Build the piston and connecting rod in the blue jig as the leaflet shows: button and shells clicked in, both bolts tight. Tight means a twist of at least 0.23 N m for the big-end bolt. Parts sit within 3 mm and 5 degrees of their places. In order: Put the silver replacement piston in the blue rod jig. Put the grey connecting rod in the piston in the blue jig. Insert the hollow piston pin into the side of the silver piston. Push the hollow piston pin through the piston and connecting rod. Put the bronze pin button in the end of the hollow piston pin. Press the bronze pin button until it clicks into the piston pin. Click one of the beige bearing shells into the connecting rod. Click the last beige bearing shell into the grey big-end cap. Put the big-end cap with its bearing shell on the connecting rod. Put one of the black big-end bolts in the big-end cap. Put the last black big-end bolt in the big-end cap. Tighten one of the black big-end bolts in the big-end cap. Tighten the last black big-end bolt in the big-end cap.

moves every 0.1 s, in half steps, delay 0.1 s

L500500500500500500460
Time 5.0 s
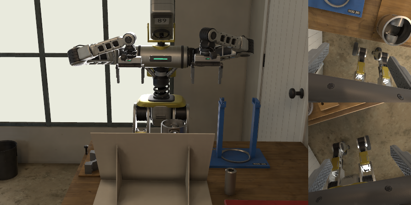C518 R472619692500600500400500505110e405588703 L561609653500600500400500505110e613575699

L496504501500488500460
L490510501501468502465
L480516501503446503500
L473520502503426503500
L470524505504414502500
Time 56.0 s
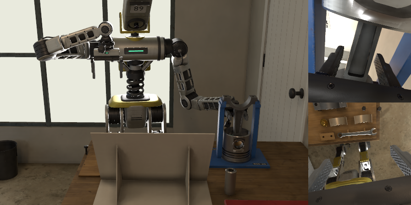C518 R449602650500600500401500488110e381571650 L592638617499498400600500499058e550653728

L498500552
L492500582
L482500598
L457500596
L431498582502502499500e420488573
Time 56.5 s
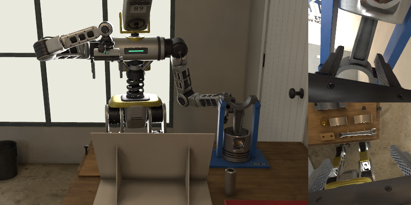C518 R449602650500600500401500488110e381571650 L591638633499499400600500499058e545652742

L414498551e417486554
L413498523e439482545
L432496507e472482541
L456498504
L479500503
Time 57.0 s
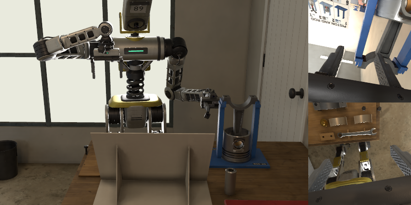C518 R449602650500600500401500488110e381571650 L571638645499500400600500499058e528647758

hold
hold
hold
Le511496506
Le524492516
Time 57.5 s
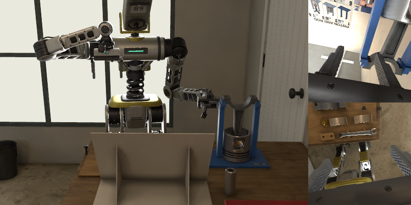C518 R449602650500600500401500488110e381571650 L568638646499499400600500499058e527647759

hold
hold
hold
B500500498
B500500490
B500500479
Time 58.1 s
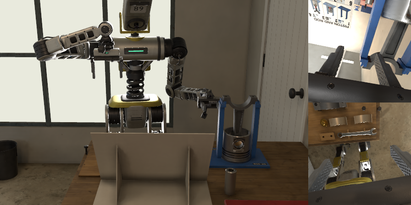C518 R449602650500600500401500489110e381571651 L568638646498499400600500498058e530646761

L499500498 B500500467
B500500456
R498500501 L499500498 B500500446
B500500439
L497498500 B500500432
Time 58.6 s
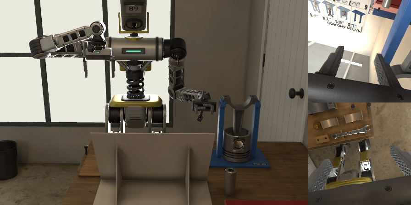C518 R436602655500600500400500505110e367571670 L553638632482499402598500482058e534646750

L497500500502502499500 B500500427
L500500500 B500500424
L500500500500500500500 B500500423
R498500501 B500500424
B500500427
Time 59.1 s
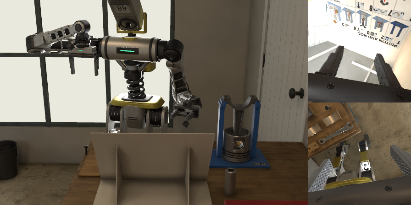C518 R418602668500600500405500530110e356571696 L525638615457500410590499457058e538646736

R500500500 B500500431
L503500500 B500500437
B500500444
B500500454
B500500464
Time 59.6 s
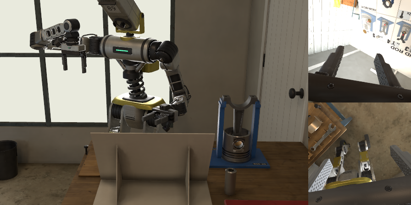C518 R404602684500600500415500553110e351571727 L494638606436500423577499436058e537646720

R502500499 B500500475
L503500500 B500500487
R500500497
hold
hold
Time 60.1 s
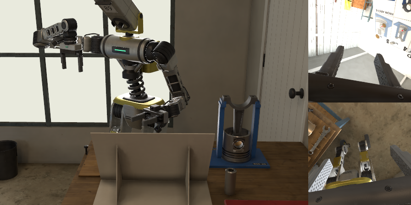C518 R400602690500600500420500560110e351571737 L484638605430500429571499430058e536646715

hold
L515498487502494509506
L535494467505486517500
L563490442508474533500
L590488421511462549500
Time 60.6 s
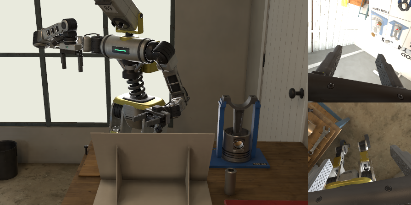C518 R401602690500600500420500559110e351571737 L488637602434497425575505434064e534647714

L605490414513456560500e466522464
L611492411513452566500e469520455
L616494414510448569500
L619496420507448568500
L617500427504446568500
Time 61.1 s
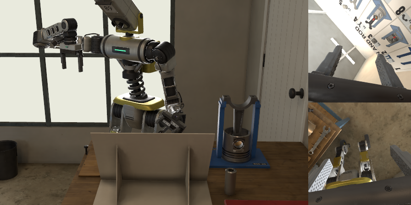C518 R401602690500600500420500559110e351571737 L516634579476480405578555469064e524652703

L618502434503444567500
L619504441503444567500e467504417
L621506447501442568500e475498408
L618512456503442567500e476490399
L613516462507442566500e475480389
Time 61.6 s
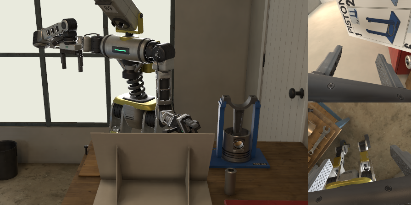C518 R401602690500600500420500559110e351571737 L548635562538487408535594501064e513655682

L607524468512446569500e480468382
L597530471515452572500
L580534476518460575500
L562536477517466578500
L541536480515474578500
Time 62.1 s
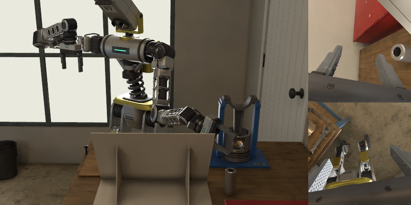C518 R401602690500600500420500559110e351571737 L577643552569540439460590514064e510641645

L524532482512480575500
L509522486507488557500
L501512492506492537500
L499506496503496519500
hold
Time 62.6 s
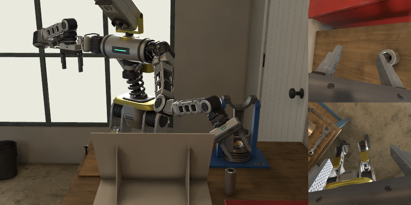C518 R401602690500600500420500559110e351571737 L581650548546575452419557512064e515628631

hold
hold
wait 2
L503500500
hold
hold
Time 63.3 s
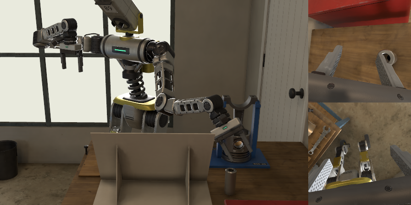C518 R401602690500600500420500559110e351571737 L582650548545576453418556511064e515627630

hold
L490510501504494520500
L480520501507486542500
L469528501511478562500
L460536500514476570500
L467540499510480557500
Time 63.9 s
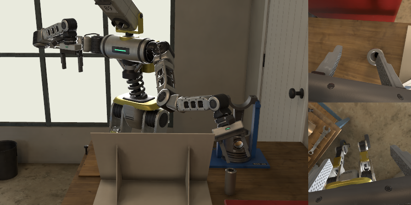C518 R400602690500600500420500559110e351571737 L578654548526588460405530505064e518619625

L479548500506488534500
L490554501503496516500
L497554500
L500542500
L503526500
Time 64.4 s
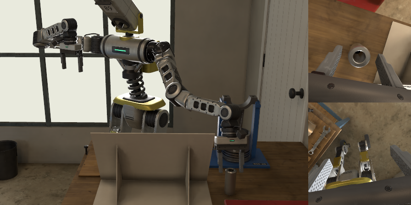C518 R401602690500600500420500559110e351571737 L572667548502594467400500496064e527614623

L503510500
L500502500
hold
hold
L500500500500500500460
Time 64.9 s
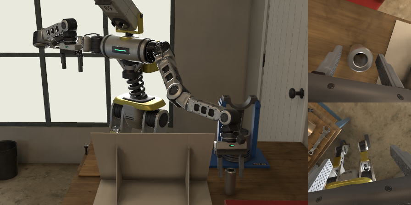C518 R400602690500600500420500559110e351571737 L573671548502594467400500496064e528614624

L500500500500500500460
L500500500500500500460
L500500500500500500490
L500500500500500500490
L500500500500500500490
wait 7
Le508508506
L500494500
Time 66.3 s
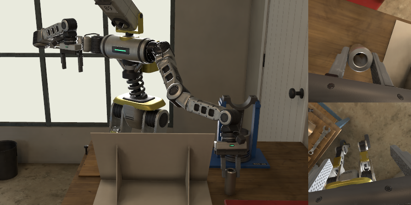C518 R401602690500600500420500559110e351571737 L573671548502594467400500496040e529615624

L500482500
L501460502499498498500
L505434503495496494500
L509426508490492485500
L510442518481486472500
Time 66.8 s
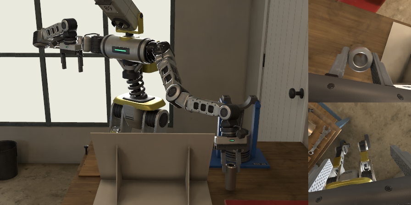C518 R401602690500600500420500559110e351571737 L573664548504594466400502495040e526616624

L510460526474482464500
L499468535467488457500
L490468546462498451500
L477468552460508448500
L468462552455518446500
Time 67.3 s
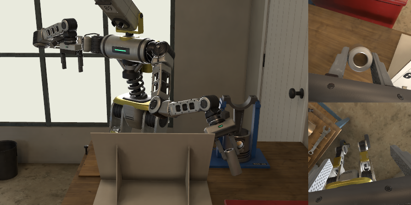C518 R401602689500600500420500559110e351571737 L573653556538575445407532481040e506635637

L454460548451528450500
L442454543446538457500
L431450542444544472500
L420452548446548496500
L411462554452548518500
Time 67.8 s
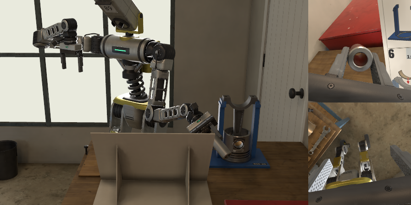C518 R401602690500600500420500559110e351571737 L556642570532519407420557484040e510655687

L408478559466546540500
L411494565481544557500
L421508564494538566500
L432520562507532571500
L439526558516526573500
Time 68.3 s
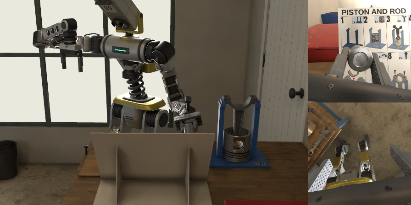C518 R401602690500600500420500559110e351571737 L535641586493503400402518508040e532648712

L448528556523520572500e548458546
L453528552528516574500e526466539
L456526549530514574500e512474532
L460522545530510574500e501482528
L463516540529508573500e490488525
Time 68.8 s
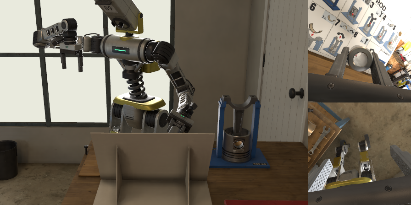C518 R401602690500600500420500559110e351571737 L521649602470513406417448520040e543637726

L466508535528508574500e482494519
L470502529525506577500e479498516
L474494522519504576500e484500512
L480486517514502570500e488500508
L488486511506502553500e493500504
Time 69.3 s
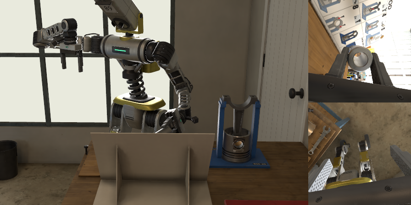C518 R401602690500600500420500559110e351571737 L513652611455509411472404504040e540635731

L494488505503502534500e496502501
L498492501500500518500e497502500
Le497502500
hold
hold
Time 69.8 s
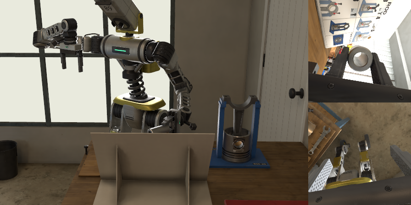C518 R401602690500600500420500559110e351571737 L511650612453500412500400500040e539635732

hold
hold
L497494500
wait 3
B500500501
B500500508
B500500518
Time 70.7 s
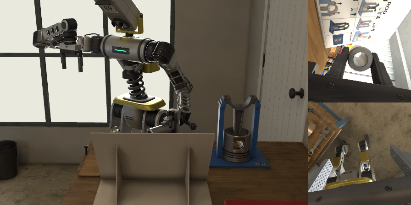C518 R401602689500600500420500559110e351571737 L511650612453500412500400500040e539635732

B500500530
L501498502 B500500540
R500500500 L501496502 B500500550
R502500499 B500500558
L500496500 B500500565
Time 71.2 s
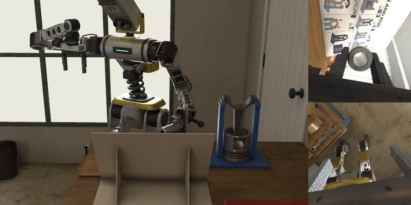C518 R406602681500600500413500549110e351571721 L526650618465500406500400500040e539635740

B500500571
B500500575
L501496502 B500500577
B500500577
B500500576
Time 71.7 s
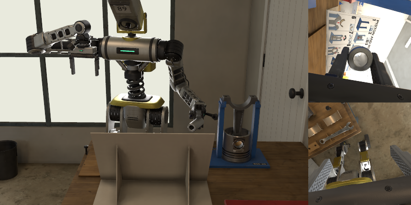C518 R423602664500600500403500524110e359571688 L554650636491500400500400500040e534635757

B500500574
B500500569
B500500563
L499496498 B500500556
B500500547
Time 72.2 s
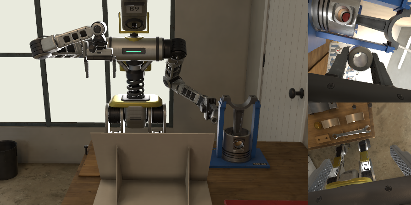C518 R443602652500600500400500497110e375571658 L577650661518500402500400500040e525634772

B500500537
L497496497 B500500526
R497500500 B500500515
R496500501
hold
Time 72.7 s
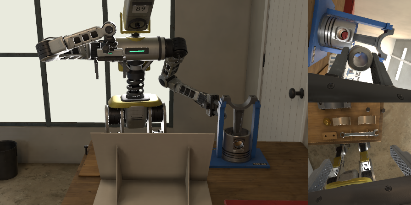C518 R453602649500600500401500484110e385571646 L585650674531500405500400500040e520635778

hold
hold
L508510488
L516524473497498500500
L527544452497496500500
